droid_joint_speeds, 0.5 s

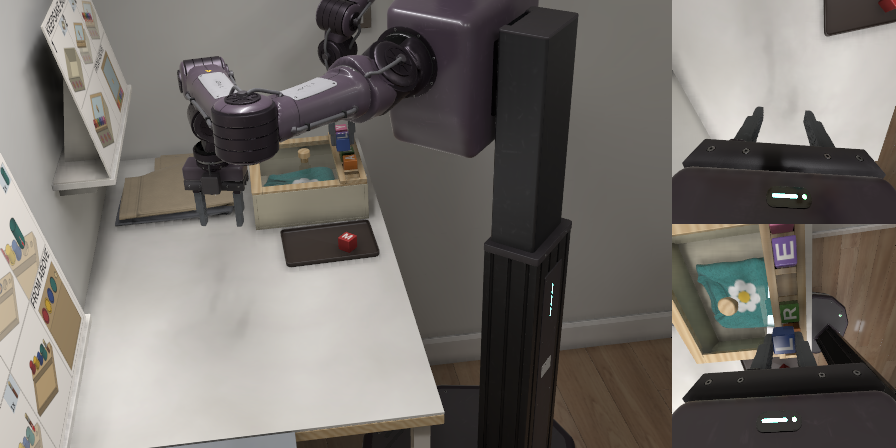R joints 107 27 -115 119 -67 5 49, 378 -78 168, 0 0 -100, -76 -65 0, 29. L joints 135 83 -138 125 -84 2 67, 352 360 197, 0 0 -100, -88 -47 0, 58. Torso joints 787. Base. Camera -719 1446 1096, 51 -69 -52, -82 -57 -5

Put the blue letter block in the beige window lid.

[0.01, 0.24, -0.12, -0.09, 0.03, -0.02, -0.38, 1.00, 0.00, 0.00, 0.00, 0.00, 0.00, 0.00, 0.00, 0.47, 0.000, 0.000, 0.000, 0.000]
